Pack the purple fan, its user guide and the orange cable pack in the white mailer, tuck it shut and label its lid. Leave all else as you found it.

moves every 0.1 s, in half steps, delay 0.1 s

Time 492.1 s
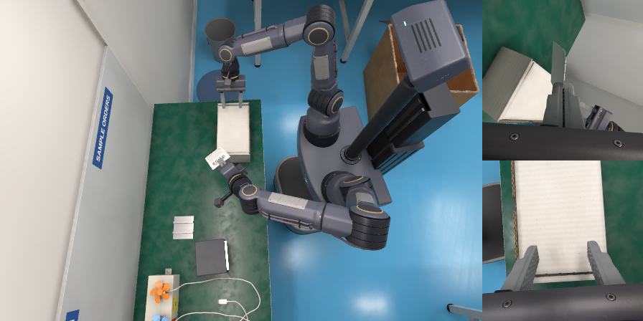C569 R481755403498590456400496497056e554671422 L473737340455552573463415538000e569680273

L517508581510536509500
L521514582509536511500
L522518582508536509500
L522520584508536509500
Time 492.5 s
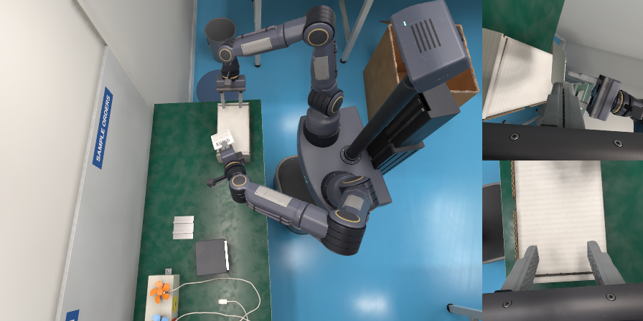C569 R481755403498590456400496497056e554671422 L476739358474545586480411540000e556687271

L520522584508534509500
L518520569506528508500
L516514549505520506500
L510508528503512503500
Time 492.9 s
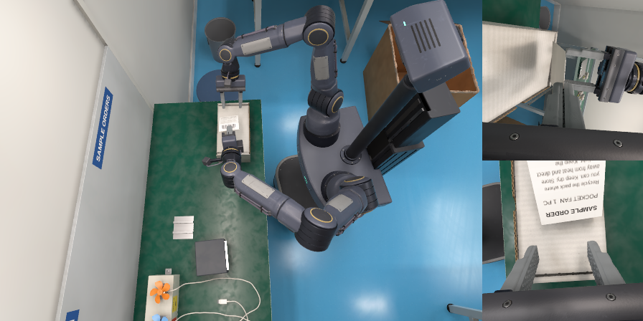C569 R481755403498590456400496497056e554671422 L480744375493539592496408539000e542696275

hold
hold
L503498499
hold
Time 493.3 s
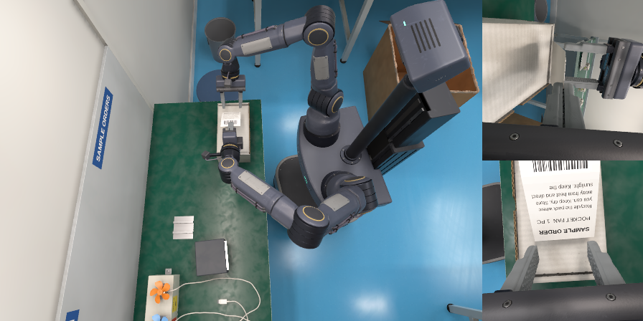C569 R481755403498590456400496497056e554671422 L481745379498538593499407538000e539698276

hold
hold
L503498497
hold
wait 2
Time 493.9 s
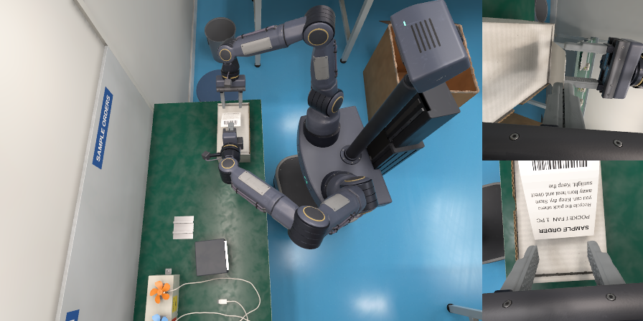C569 R481755403498590456400496497056e554671422 L481745378498538593499407538000e539698276

L501512498
L500528494500502500500
L499540491
R501500496 L499546489500502500500
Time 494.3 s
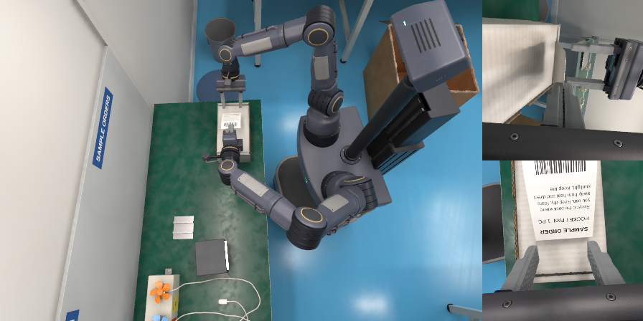C569 R481755403498590456400496497056e554671422 L481749378498538593499407538000e538700275

R502504488 L501548490
R501508475 L500546492
R501516463500502500500 L500538492
R502524454 L502528494
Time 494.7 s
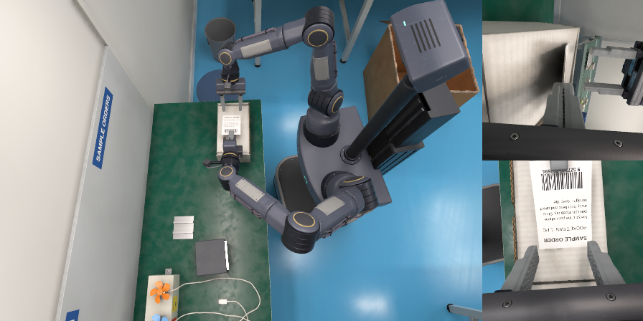C569 R481757400498590456400496497056e553671421 L481759376499538593499407538000e535705273

R502530459499502502500 L503514497
R500530473
R502526486500502500500
R503520497
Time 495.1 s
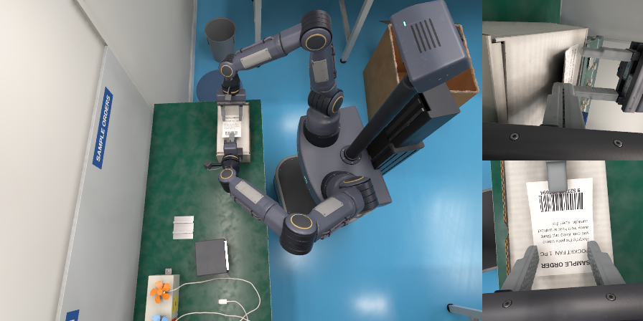C569 R480763392497590456400496499056e551671418 L481762375499538593499407538000e533707272

R502510501
hold
hold
L500498500500500500512
hold
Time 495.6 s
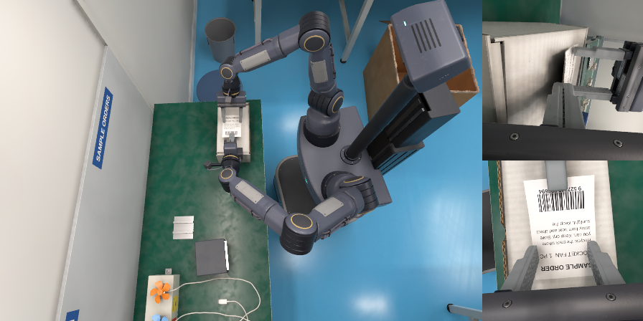C569 R481765392497590456400496499056e550672417 L481762375499538593499407538000e533707272

hold
hold
L503496490
L503490476
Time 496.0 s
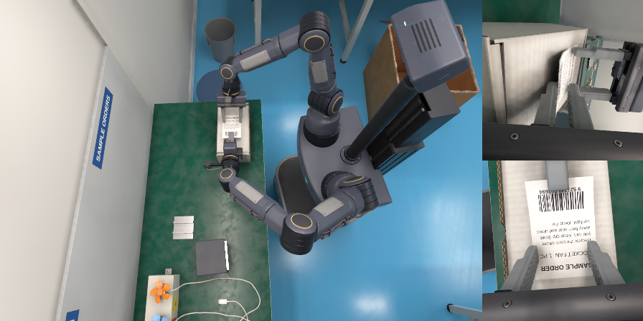C569 R481765392497590456400496499056e550672417 L481762375499538593499407538012e533707273

R501496496 L502480459
R502486488 L503468442
R503482471 L501462442
R504490453e502498480 L502462459
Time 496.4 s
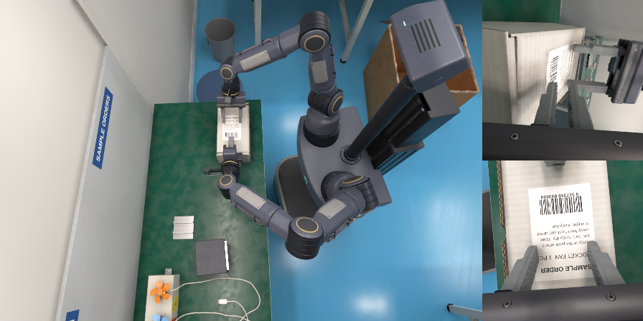C569 R480764391497590456400496499056e550671417 L481758367499538593499407538012e538704269

R502504454e494500473 L503472476
R502516473 L503488490
R502516492
R503508499
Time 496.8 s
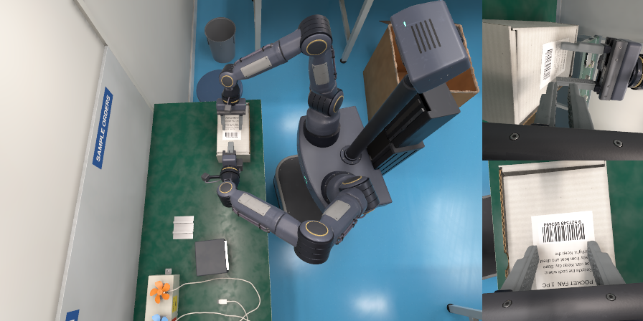C569 R481764383497590456400496499056e550671413 L481753361499538593499407538012e542701267

R502498494
R502486486
R503482471
R503488457
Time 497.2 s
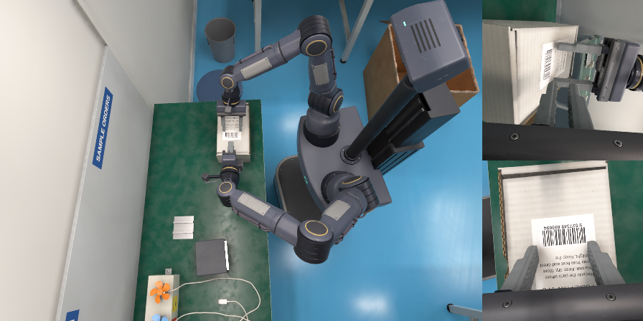C569 R481764381497590456400496499056e550671413 L481753361499538593499407538012e542702267

R503504457
R502516473
R501516490
hold
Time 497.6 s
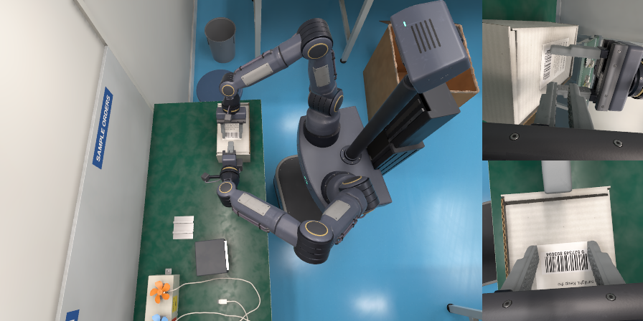C569 R481765373497590456400496499056e549671410 L481753361499538593499407538012e542702267

R503504499
hold
hold
R502492501500498500514 L501484496500500500540
R503476503 L503468490500500500540
